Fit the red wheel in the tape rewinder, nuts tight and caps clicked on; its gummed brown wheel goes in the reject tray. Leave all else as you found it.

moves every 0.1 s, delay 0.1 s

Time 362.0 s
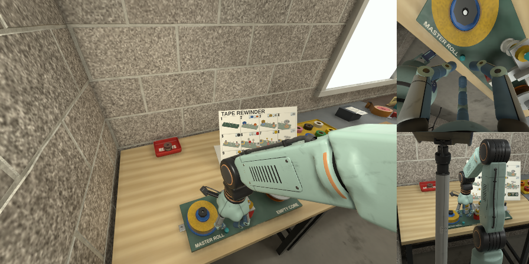C536 R525635313500600499580500560029t500477647i520511647m480511646e549513254

R500508500
hold
hold
hold
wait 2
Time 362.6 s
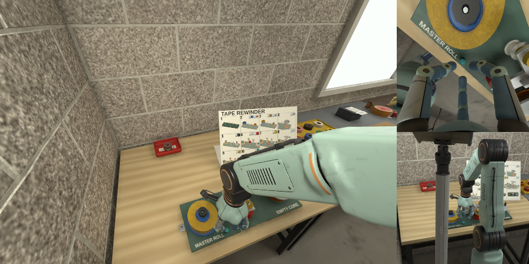C536 R525638313500600500580500559029t500477647i520511647m480511646e548514257

hold
R500507500
R500514500
R500519500
R500520500
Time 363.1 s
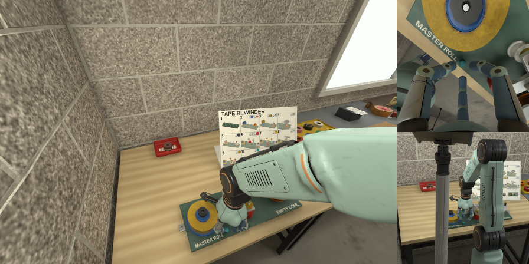C536 R525642313500600499580500559029t500477647i520511647m480511646e547515259

R500516500
R500511499
R500505499
hold
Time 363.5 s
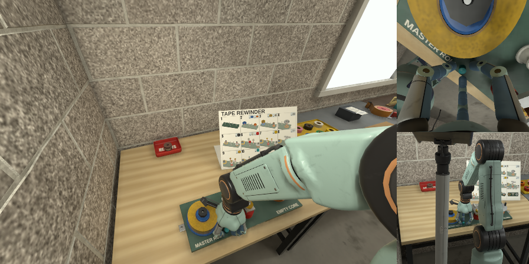C536 R525649313500600499580500560029t500477647i520511647m480511646e545517265

hold
Rt500505500i496498500m504498500
hold
Rt500505500i495498500m504498500
Rt500505500i495497500m504498500
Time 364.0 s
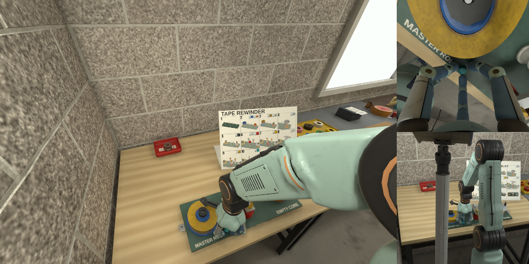C536 R525649313500600500580500559022t500482647i517510647m483509647e545518265

Rt500505500i495497500m504498500
Rt500505500i495497500m504498500
Rt500505500i495497500m505498500
Rt500502499i497498499m502499499
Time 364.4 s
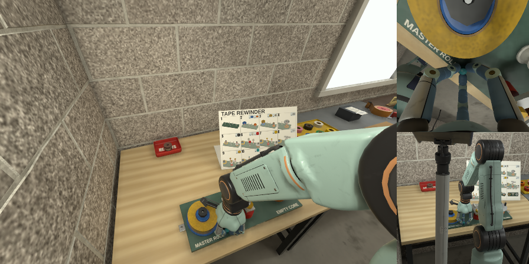C536 R525648313500600500580500559012t500487647i512507648m487508647e545517265

Rt500505497i493496495m507496496
Rt500508495i488493492m511493493
R500497500t500510495i487493492m513493493
R500490501i488493493
R500477501
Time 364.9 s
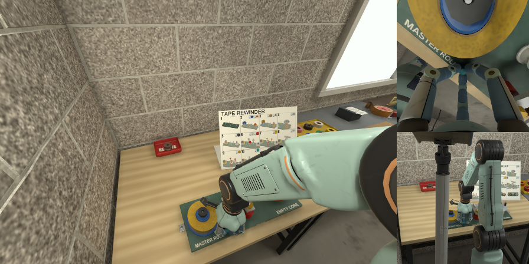C536 R525648313500600500580500559010t500487646i511506646m487507646e545517264

R500463500
R500458500m512493493
R500461500
R506469505
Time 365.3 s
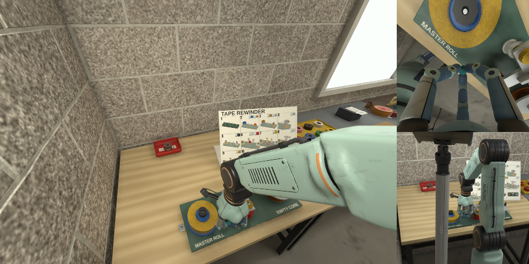C535 R525634314500600500580500559010t500488646i511506646m488507646e549513254

R516475513
R527483521
R535491527
R537499528
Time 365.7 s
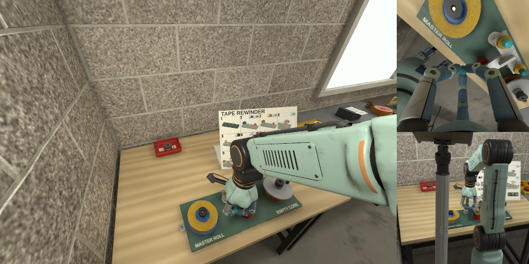C535 R531622319499600500580501560010t500488646i511506646m488507646e551512249

R533506524
R524510517
R513511509
R505508504
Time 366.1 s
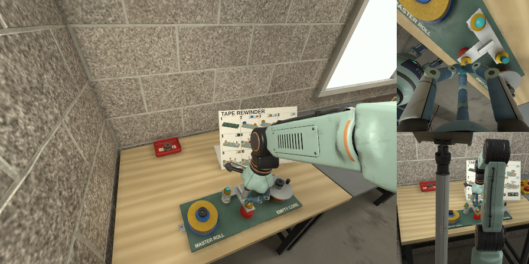C536 R545624329499600499580501560010t500488646i511506646m488507646e551514257

R501504501
hold
hold
hold
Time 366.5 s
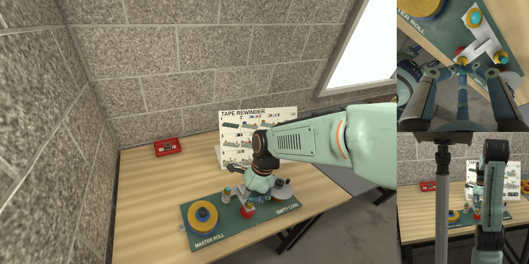C536 R546626330500600500580500560010t500488646i511506646m488507646e551515259

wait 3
R500503499
R499506499
R499508500
R500508500
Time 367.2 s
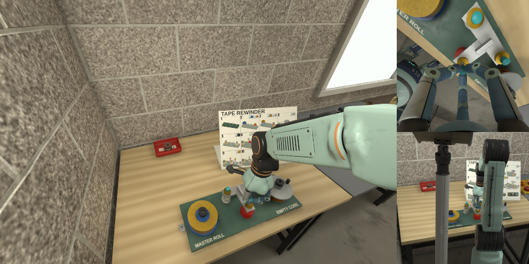C536 R546628330500600500580500560010t500488646i511506646m488507646e551515259

R500507499i489494494
R500506499
R500504500
hold
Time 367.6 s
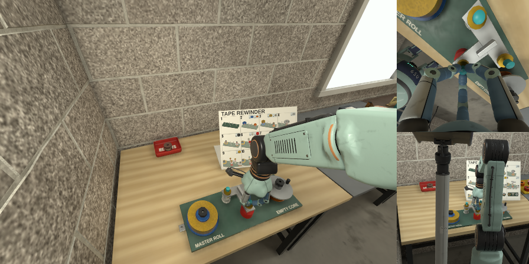C536 R546630329500600500580500560010t500488646i511506646m488507646e551516261

hold
Rt500504498i494497497m506497497
Rt500499500i499500500m501500500
Rt500498500i502501500m498501500
Rt500496500i503502500m496502500
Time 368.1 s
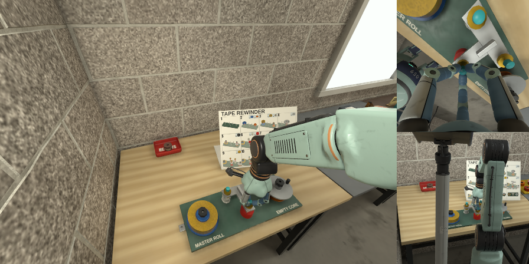C536 R546630330500600500580500560011t500487646i512507646m487507646e550516261

Rt500496500i504502500
hold
Rt500498500
hold
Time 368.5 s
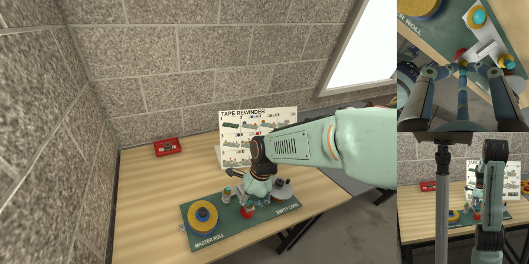C536 R546631329500600500580500560020t500482646i516509647m484509646e550516261

R500497500t500499500i501501500
R501491501t500499500
R501488501
R500490501m500501500
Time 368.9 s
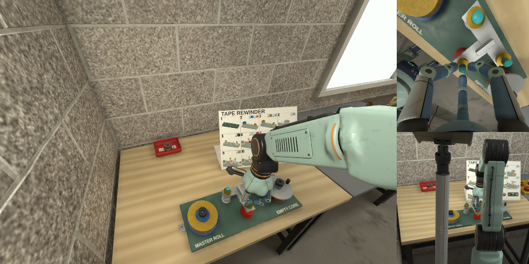C536 R546628330500600500580500560022t500481646i517510647m484509646e551515260

R500493500
hold
hold
hold
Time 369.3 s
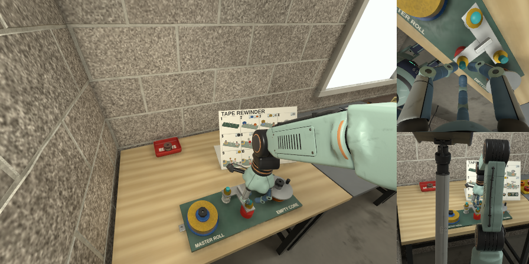C536 R546626330500600500580500560022t500481646i517510647m484510646e551515258

Rt500504500i496497500m504497500
hold
Rt500505500i495497500
Rt500505500i495497500m504498500
Rt500504500i495497500m504498500
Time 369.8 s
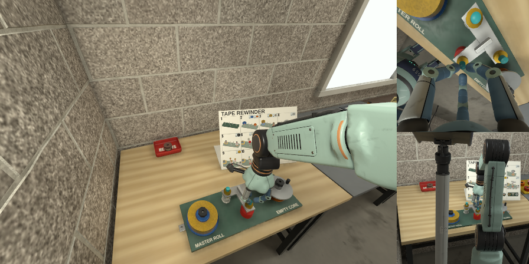C536 R546626330500600500580500560013t500485646i513507647m487507646e551515259

Rt500505500i495497500m504498500
Rt500505500i495497499m504497500
Rt500505500i495497499m504497500
Rt500505500i496498500m504497500
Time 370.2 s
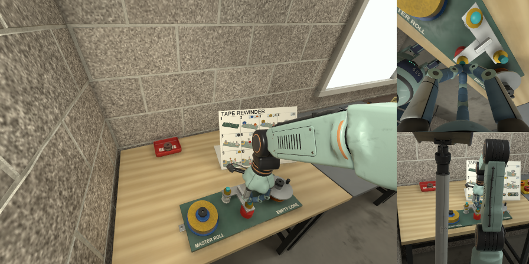C536 R546626330500600500580500560002t500491647i507504647m491505647e551515259

Rt500503500i498499500m503498500
R500501500t500505498i494497497m506497497
R500504500t500505497i493496496m507496496
R500507500
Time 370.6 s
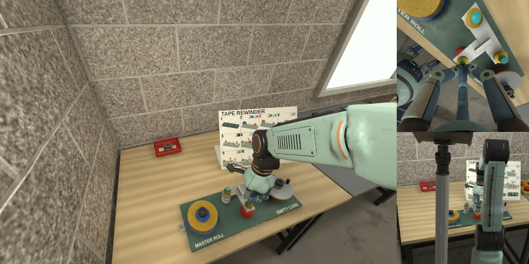C536 R546626330500600500580500560000t500493647i506504648m493504647e551515259

R500508500t500505498
R500508500t500505498
R499511500500500500500t500507497i491494495m509495495
R500513500
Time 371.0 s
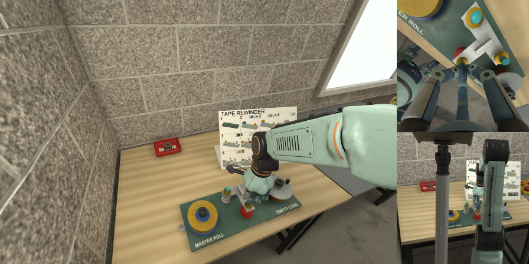C535 R546628330500600500580500560000t500493647i506504647m493504647e551515260

R500515500
R500516500
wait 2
R500509500t500504498i494496496m506497497
R499500499499499500500t500489500i508504500m492505500
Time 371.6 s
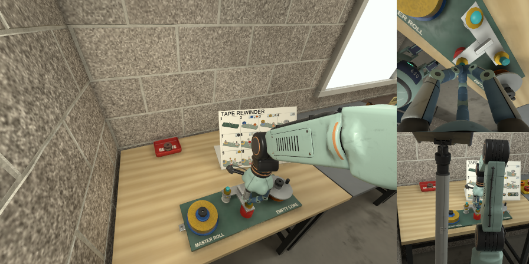C535 R546628331500600501580500560000t500493647i506504647m493504647e551515260

R498485498500492500500t500479500i523513500m478513500
R495469495500483500500t500469500i528516500m473516500
R491465490500474500500
R487470487500468500500
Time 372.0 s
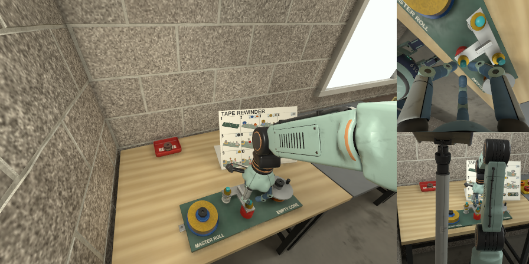C535 R545619328500600500568500573046t500468647i527515647m473516647e551513252

R489479489500475500500
R493488493499486500500
R496495496499494500500t500499500
hold
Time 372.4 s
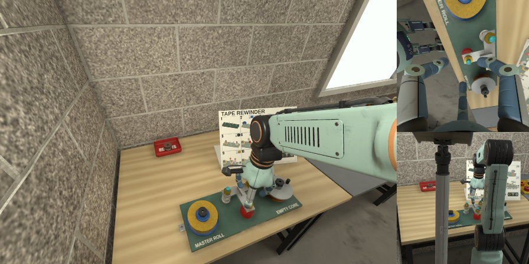C535 R541611324500600500542500591063t500461647i535520647m466520647e551512246

hold
hold
hold
hold
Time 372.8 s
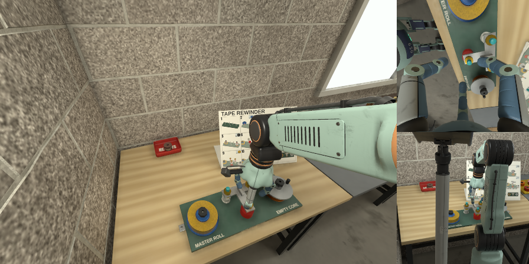C536 R540611324500600500542500591064t500460647i535520647m465520647e551512246

hold
hold
hold
hold
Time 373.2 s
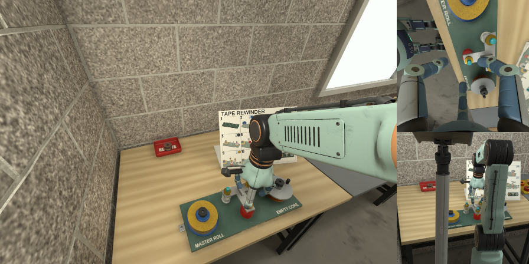C536 R541611324500600500542500591064t500460647i535520647m465520647e551512246

done
